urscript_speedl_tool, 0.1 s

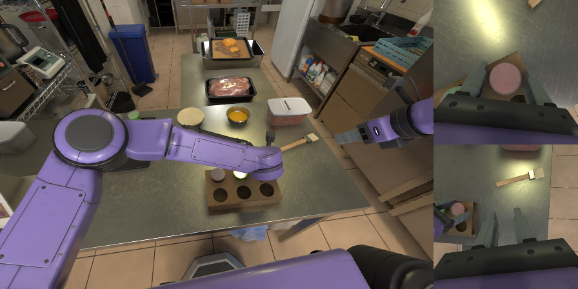R 361 342 306, -17 86 47, 94 0 34, 30. L 165 511 305, 24 87 43, 87 0 -49, 64. Base. Head -10 51. Camera 575, 0 77 63, 100 0 0

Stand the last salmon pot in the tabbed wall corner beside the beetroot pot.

speedl(in_tool([0.000, 0.000, 0.000, 0.00, 0.00, 0.00]), a=5) # right
rq_move(173) # right
speedl(in_tool([0.072, -0.028, -0.148, 0.03, 0.00, -0.03]), a=5) # left
rq_move(80) # left
set_base([0.000, 0.000, 0.00])
set_head([0.00, 0.00])
